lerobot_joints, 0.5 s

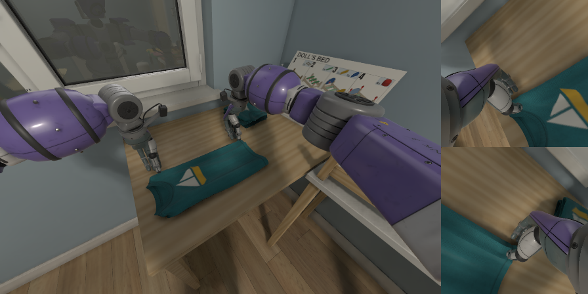R joints 118 21 -81 47 80 -84 6, 650 -171 814, -47 -17 -87, 82 29 -50, 29, tips 15 25 125, 21 69 125, 4 69 125, -12 69 121. L joints 118 37 -86 91 78 -88 73, 546 123 816, -47 -17 -87, -82 -29 50, 30, tips 15 -24 124, 21 -69 125, 4 -69 125, -13 -70 121. Torso joints 300. Base. Head -12 42. Camera 201 -17 1187, 72 -15 -67, -20 -98 0
{"right_j1.pos": 117.9, "right_j2.pos": 21.1, "right_j3.pos": -80.6, "right_j4.pos": 46.7, "right_j5.pos": 79.7, "right_j6.pos": -83.7, "right_j7.pos": 5.8, "right_grip.pos": 30, "right_thumb_x.pos": 15.2, "right_thumb_y.pos": 24.7, "right_thumb_z.pos": 124.5, "right_index_x.pos": 20.8, "right_index_y.pos": 68.8, "right_index_z.pos": 125.4, "right_middle_x.pos": 3.9, "right_middle_y.pos": 68.7, "right_middle_z.pos": 125.4, "right_ring_x.pos": -12.4, "right_ring_y.pos": 69.4, "right_ring_z.pos": 121.1, "left_j1.pos": 117.9, "left_j2.pos": 36.6, "left_j3.pos": -85.8, "left_j4.pos": 90.6, "left_j5.pos": 78.0, "left_j6.pos": -88.2, "left_j7.pos": 73.5, "left_grip.pos": 31, "left_thumb_x.pos": 15.1, "left_thumb_y.pos": -24.4, "left_thumb_z.pos": 124.4, "left_index_x.pos": 21.1, "left_index_y.pos": -69.0, "left_index_z.pos": 125.5, "left_middle_x.pos": 4.0, "left_middle_y.pos": -69.1, "left_middle_z.pos": 125.5, "left_ring_x.pos": -12.7, "left_ring_y.pos": -69.8, "left_ring_z.pos": 121.2, "t1.pos": 299.9, "forward.pos": 0.0, "left.pos": 0.0, "turn_left.pos": 0.0, "pan.pos": -11.5, "tilt.pos": 42.4}

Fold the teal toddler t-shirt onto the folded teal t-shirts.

{"right_j1.pos": 118.2, "right_j2.pos": 27.5, "right_j3.pos": -78.5, "right_j4.pos": 59.0, "right_j5.pos": 77.3, "right_j6.pos": -77.8, "right_j7.pos": 11.4, "right_grip.pos": 30, "right_thumb_x.pos": 15.1, "right_thumb_y.pos": 24.5, "right_thumb_z.pos": 124.4, "right_index_x.pos": 20.8, "right_index_y.pos": 69.0, "right_index_z.pos": 125.5, "right_middle_x.pos": 3.8, "right_middle_y.pos": 69.4, "right_middle_z.pos": 125.3, "right_ring_x.pos": -12.4, "right_ring_y.pos": 69.5, "right_ring_z.pos": 121.1, "left_j1.pos": 121.9, "left_j2.pos": 38.1, "left_j3.pos": -87.7, "left_j4.pos": 96.8, "left_j5.pos": 71.6, "left_j6.pos": -87.5, "left_j7.pos": 78.5, "left_grip.pos": 31, "left_thumb_x.pos": 15.1, "left_thumb_y.pos": -24.5, "left_thumb_z.pos": 124.4, "left_index_x.pos": 20.8, "left_index_y.pos": -69.2, "left_index_z.pos": 125.2, "left_middle_x.pos": 4.1, "left_middle_y.pos": -69.0, "left_middle_z.pos": 125.5, "left_ring_x.pos": -12.8, "left_ring_y.pos": -69.9, "left_ring_z.pos": 121.1, "t1.pos": 299.7, "forward.pos": 0.1, "left.pos": 0.2, "turn_left.pos": 0.0, "pan.pos": -11.6, "tilt.pos": 42.4}
